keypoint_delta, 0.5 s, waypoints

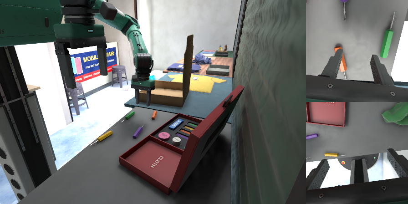R -163 112 421, 0 100 0, -36 0 -93, 110. L -55 351 796, -3 100 -7, -87 1 49, 53. Base. Camera 448, 0 40 92, 100 1 0

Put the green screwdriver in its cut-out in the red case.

R500500500500500500500500500 L427501527508501514511502522 B500500500
